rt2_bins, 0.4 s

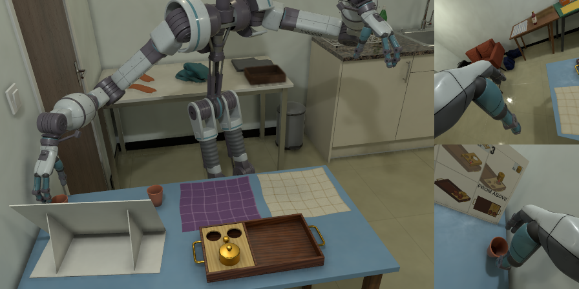R 135 -910 120, 0 1 -100, 64 -77 -1, 85, tips 21 5 153, 30 110 155, 6 111 155. L 688 190 507, 0 0 -100, -100 0 0, 119, tips 22 14 152, 30 -130 154, 6 -130 154. Base. Camera 1432 -1080 944, -70 51 -50, 60 80 -4

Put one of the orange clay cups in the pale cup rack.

0 130 129 119 128 128 128 73 128 128 128 128 128 128 128 128 128 128 128 128 128 128 128 0 128 128 128 128 128 128 128 128 128 128 128 128
